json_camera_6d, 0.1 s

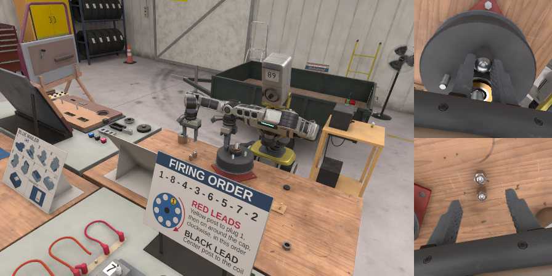R -96 -2 1500, -6 88 47, -89 -26 37, 58. L 107 34 1432, -6 88 47, 42 -41 81, 22. Base. Camera 865, 6 -88 -47
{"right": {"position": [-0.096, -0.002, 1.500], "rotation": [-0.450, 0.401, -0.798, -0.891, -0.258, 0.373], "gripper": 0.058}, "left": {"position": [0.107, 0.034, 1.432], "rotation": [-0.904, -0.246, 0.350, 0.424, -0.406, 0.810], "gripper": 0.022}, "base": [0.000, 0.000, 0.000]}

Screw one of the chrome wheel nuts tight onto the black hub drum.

{"right": {"position": [-0.096, -0.002, 1.500], "rotation": [-0.450, 0.401, -0.798, -0.891, -0.258, 0.373], "gripper": 0.058}, "left": {"position": [0.107, 0.034, 1.432], "rotation": [-0.904, -0.246, 0.349, 0.423, -0.405, 0.810], "gripper": 0.000}, "base": [0.000, 0.000, 0.000]}
